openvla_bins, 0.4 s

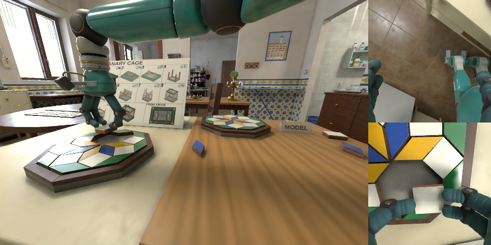R -215 14 364, -1 96 27, -92 -11 37, 32, tips 0 -26 130, 12 23 131, -12 23 131. L -401 -102 -51, 0 96 27, 95 -9 31, 126, tips 0 75 145, 12 -74 147, -12 -74 147. Base. Head -19 16. Camera 156, 0 -96 -27

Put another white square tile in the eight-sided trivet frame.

127 129 128 127 129 129 34 128 128 128 128 128 128 128 128 128 128 128 128 128 128 128 255 128 128 128 128 128 128 128 128 128 128 128 128 128 128
